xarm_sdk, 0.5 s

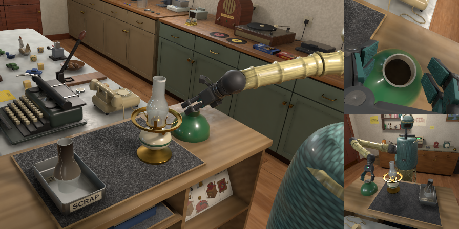R 755 -277 128, 71 5 -70, 7 -100 0, 86. Camera -55 694 742, 61 -64 -47, -69 -72 8
arm.set_servo_cartesian([755.0, -277.2, 127.7, -179.9, -45.8, 4.2])
arm.set_gripper_position(650)

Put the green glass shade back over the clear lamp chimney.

arm.set_servo_cartesian([760.8, -277.1, 122.7, -179.9, -46.0, 4.2])
arm.set_gripper_position(346)
